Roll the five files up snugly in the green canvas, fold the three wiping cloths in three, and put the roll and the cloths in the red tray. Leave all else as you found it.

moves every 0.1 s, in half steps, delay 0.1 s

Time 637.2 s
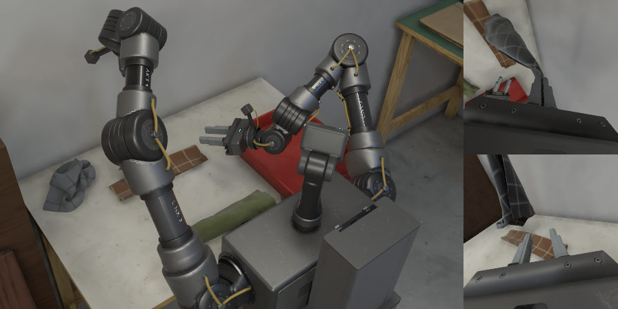C544 R489770553408524530531500595035e586716577 L447711550506582557484445582002e459688457

L504498491497482475500
L506496491497482475500
L506496491497482475500e484504490
L506498493499484477500e484504488
L504498493499486479500e484504490
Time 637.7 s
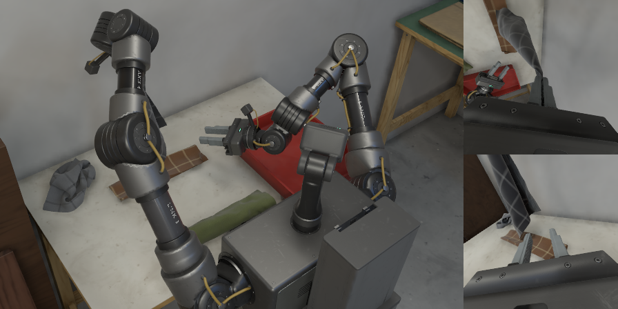C544 R489770553408524530531500595035e586716577 L449711548514581557459453578002e456689455

L504498493498490483500e489504495
L503496497499492487500e491500494
L502500498
hold
hold
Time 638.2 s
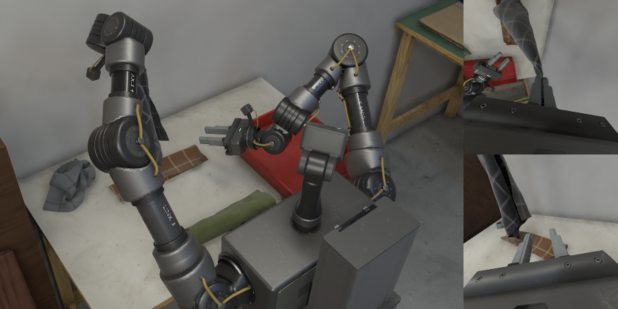C544 R489770553408524530531500595035e586716577 L449711547519580557449458575002e453689453

hold
hold
hold
hold
hold
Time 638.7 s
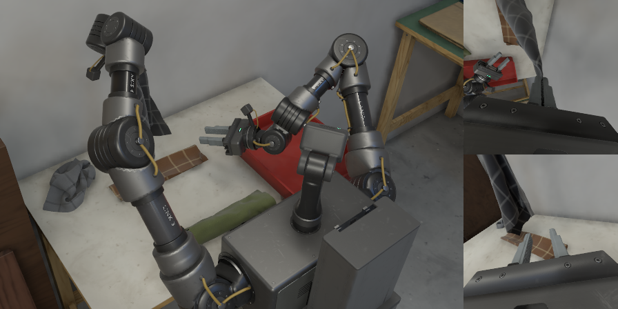C544 R489770553408524530531500595035e586716577 L449711547519580557449458575002e453690453

hold
hold
hold
hold
hold
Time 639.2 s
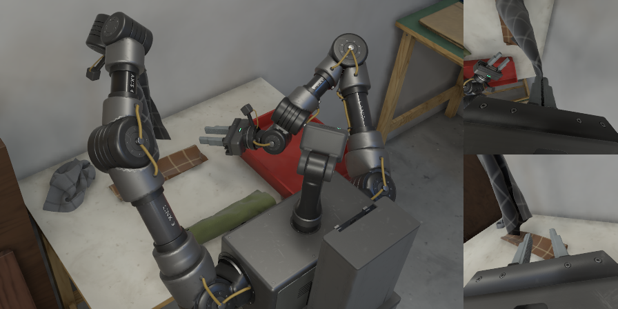C544 R489770553408524530531500595035e586716577 L449711547519580557449458575002e453690453

hold
hold
hold
hold
hold
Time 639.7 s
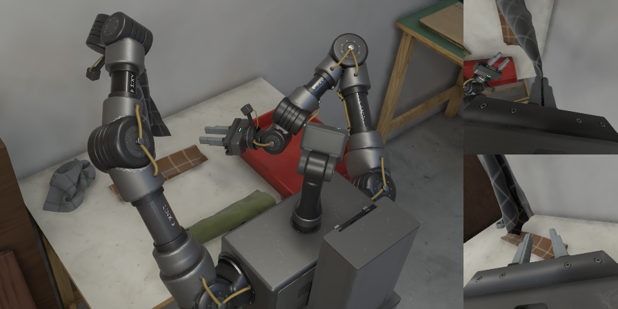C544 R489770553408524530531500595035e586716577 L449711547519580557449458575002e453690453

hold
hold
hold
hold
hold
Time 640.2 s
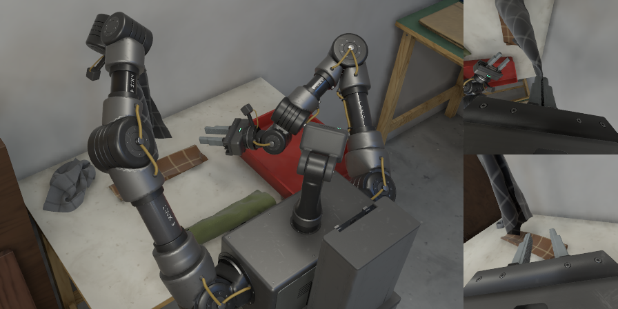C544 R489770553408524530531500595035e586716577 L449711547519580557449458575002e453690453

hold
hold
hold
hold
hold
